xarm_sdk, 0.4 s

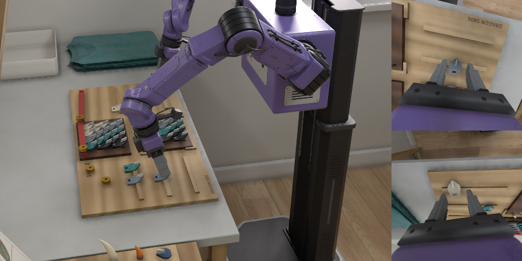R 368 -284 67, 22 -6 -97, -12 99 -9, 46. L 465 240 53, -29 0 -96, 1 100 0, 46. Base. Camera 707 1709 1044, -19 -84 -51, -98 22 0
right.set_servo_cartesian([368.3, -284.2, 66.6, -174.8, 12.3, -172.1])
right.set_gripper_position(416)
left.set_servo_cartesian([465.4, 240.3, 52.8, -179.8, -17.1, 179.3])
left.set_gripper_position(420)
base.move(0.0, 0.0, 0.0)

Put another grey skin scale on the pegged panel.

right.set_servo_cartesian([364.5, -291.2, 56.2, -174.4, 10.6, -172.3])
right.set_gripper_position(236)
left.set_servo_cartesian([465.1, 239.9, 53.2, -179.9, -17.0, 179.3])
